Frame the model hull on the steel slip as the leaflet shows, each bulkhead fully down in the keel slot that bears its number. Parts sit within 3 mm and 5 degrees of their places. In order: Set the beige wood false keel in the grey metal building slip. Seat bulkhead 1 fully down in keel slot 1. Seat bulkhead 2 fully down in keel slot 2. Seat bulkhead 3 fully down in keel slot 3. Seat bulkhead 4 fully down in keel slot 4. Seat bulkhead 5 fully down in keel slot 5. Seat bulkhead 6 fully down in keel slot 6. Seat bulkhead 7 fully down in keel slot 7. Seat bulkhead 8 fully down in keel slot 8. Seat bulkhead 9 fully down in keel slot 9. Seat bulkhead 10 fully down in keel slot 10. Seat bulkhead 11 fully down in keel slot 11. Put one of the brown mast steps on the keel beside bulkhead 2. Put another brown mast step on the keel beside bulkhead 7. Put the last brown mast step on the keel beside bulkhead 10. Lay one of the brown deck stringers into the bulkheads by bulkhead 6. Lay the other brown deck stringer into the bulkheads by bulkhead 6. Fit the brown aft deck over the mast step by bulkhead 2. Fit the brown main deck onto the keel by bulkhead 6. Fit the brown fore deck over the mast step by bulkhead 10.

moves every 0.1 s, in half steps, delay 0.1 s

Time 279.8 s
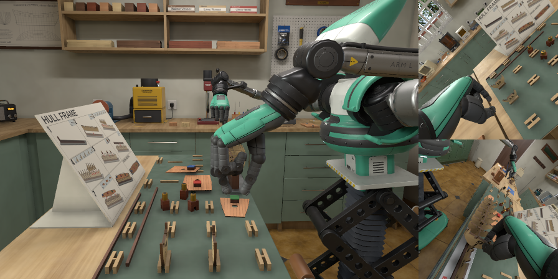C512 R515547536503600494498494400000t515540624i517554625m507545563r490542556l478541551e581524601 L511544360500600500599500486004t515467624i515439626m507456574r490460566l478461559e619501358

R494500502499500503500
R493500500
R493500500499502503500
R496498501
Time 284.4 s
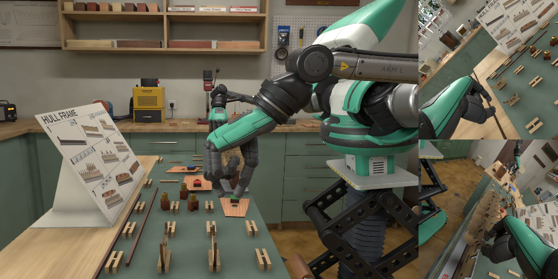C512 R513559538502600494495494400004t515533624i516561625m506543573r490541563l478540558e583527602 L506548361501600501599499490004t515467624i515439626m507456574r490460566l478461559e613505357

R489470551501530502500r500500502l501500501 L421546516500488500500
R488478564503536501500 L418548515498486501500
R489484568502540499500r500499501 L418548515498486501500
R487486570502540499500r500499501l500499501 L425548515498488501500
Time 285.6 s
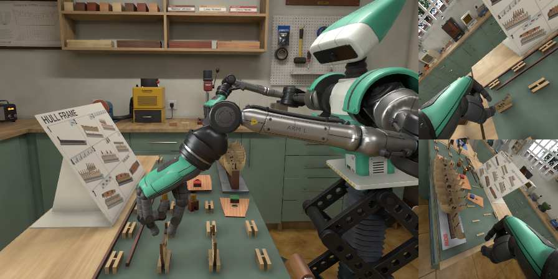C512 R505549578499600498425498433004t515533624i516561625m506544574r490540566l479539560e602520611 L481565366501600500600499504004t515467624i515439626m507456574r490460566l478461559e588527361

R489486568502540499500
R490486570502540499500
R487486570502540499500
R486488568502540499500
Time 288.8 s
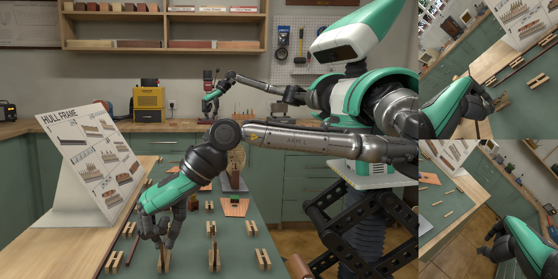C512 R500544603501600500402501478004t515533624i516561625m506544574r490540566l479539560e604518611 L481572366500600500600500504000t515462625i517445626m507456574r490460566l478461559e589528361

L500488500t501491496i502511495m500500497r500500497l501500498
L501476504501502502500t501487495i502513494
L504466512m500500497r500500497l501500497
L507458531500508500500i502512496m500500497r500500497
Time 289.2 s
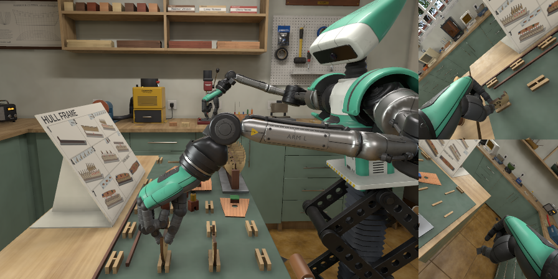C512 R500544603501600500402501478004t515533624i516561625m506544574r490540566l479539560e604518611 L481569366500600501600500503000t515462624i516447625m507456571r490460564l479461558e589528361

L512460555500514500500m500500497l500500498
L515466582500520500500t502488496m500500497r500500497l500500498
L519474601500524500500
L522478612501526502500i502512495m500500497r499500497l500499498
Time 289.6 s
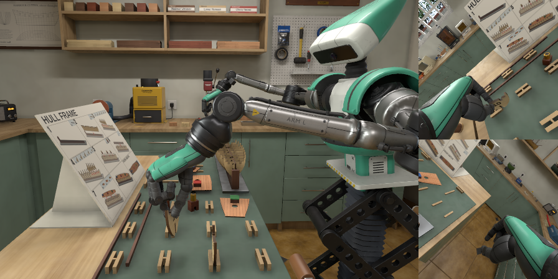C512 R500544603501600500402501478004t515533624i516561625m506544574r490540566l479539560e604518611 L483562378500600500600500493000t515462624i516447626m507456568r491460560l479460555e590526361

L523480613501528502500e494498502
L523480613502528499500m500500497r500499498l500499498e485502506
L521480614502528499500
L521482614503526501500
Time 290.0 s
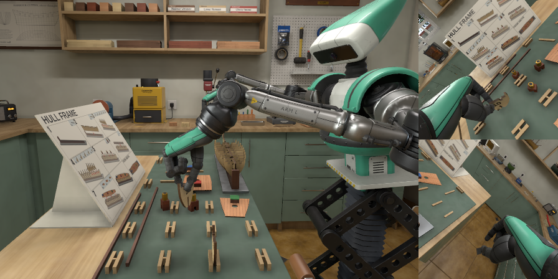C512 R500544603501600500402501478004t515533624i516561625m506544574r490540566l479539560e604518611 L488557401499600501597501474000t515462624i516447625m507456564r490459558l478459552e588526361

L520482613501526502500m500499499r499499499l500499499
L522480612501526502500
L522480612502528499500
L523480613502528499500r500498499
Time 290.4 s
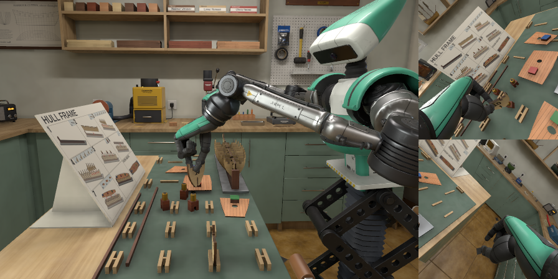C512 R500544603501600500402501478004t515533624i516561625m506544574r490540566l479539560e604518611 L492554423498600501591502458000t515462624i516447625m507455563r490458557l478458551e582530365

L521480614502528499500
L521480614501528502500
L522480612501526502500
L522480612503526501500e444506549
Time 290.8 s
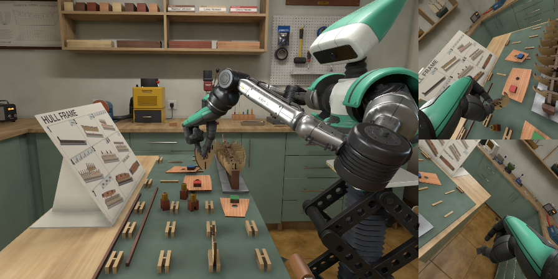C512 R500544603501600500402501478004t515533624i516561625m506544574r490540566l479539560e604518611 L497549449498600502579503439000t515462624i516447625m507455563r490457556l478458551e568535375

L522480612503526501500
L522480612503528501500
L521480614501528502500
L521484614501528502500
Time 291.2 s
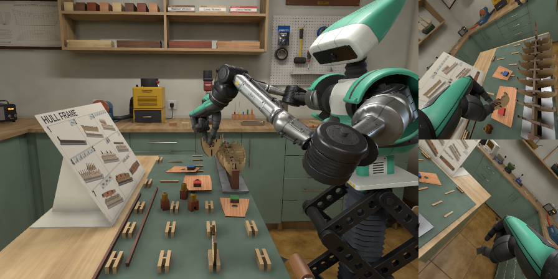C512 R500544603501600500402501478004t515533624i516561625m506544574r490540566l479539560e604519611 L500546468499600504568504427000t515462624i516447625m507455563r490457556l478458551e559536383

L523488613500526500500
L522492612502526499500
L523494613503528501500
L523500613503528501500
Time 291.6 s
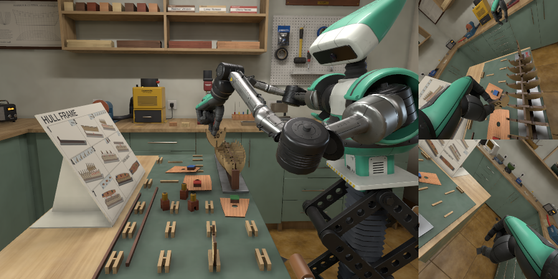C512 R500544603501600500402501478004t515533624i516561625m506544574r490540566l479539560e604518611 L504544491500600504554503416000t515462624i516447625m507455563r490457556l478458551e549535398

L521500614503526501500
L521502614503526501500e476486585
L521500614501526502500
L522502612501528502500
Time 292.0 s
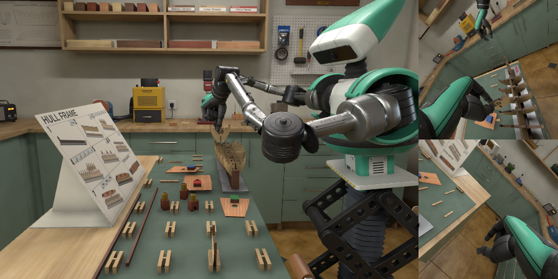C512 R500544603501600500402501478004t515533624i516561625m506544574r490540566l479539560e604518611 L509544514501600505537504407000t515462624i516447625m507455563r490457556l478458551e543534416

L522502612504528502500
L519504608503526501500
L519504601503524501500t503488496
L514508580503518501500e504478565
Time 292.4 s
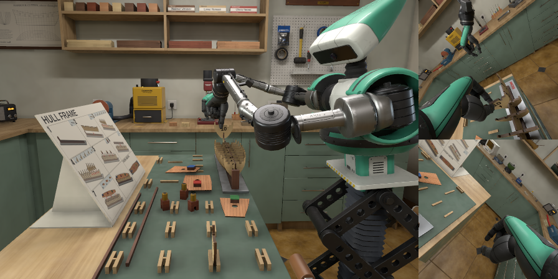C512 R500544603501600500402501478004t515533624i516561625m506544574r490540566l479539560e604518611 L513544536502600505519505402000t515462624i516447625m507455563r490457556l478458551e541531435

L510512556501512502500e503474537
L502512528501506502500e501480512
L501510509e499490498
L499506498503500501500
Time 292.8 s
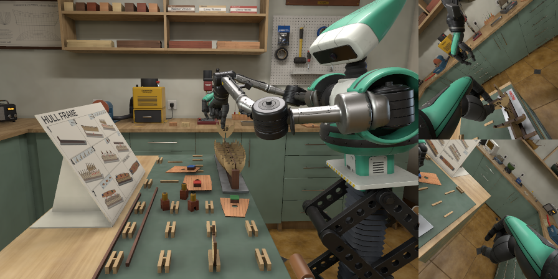C512 R500544603501600500402501478004t515533624i516561625m506544574r490540566l479539560e604518611 L515547546502600506510505401000t515462624i516447625m507455563r490457556l478458551e542526445

hold
hold
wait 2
L497502499500498500500
L497506499500496500500e498490497
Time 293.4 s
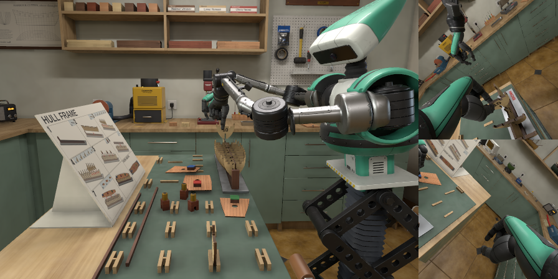C512 R500544603501600500402501478004t515533624i516561625m506544574r490540566l479539560e604518611 L515547546501600506510506401000t515462624i516447625m507455563r490457556l478458551e541526444

L497512499e497488492
L498516501500498500500e497490492
L500524500499498498500
L499528498
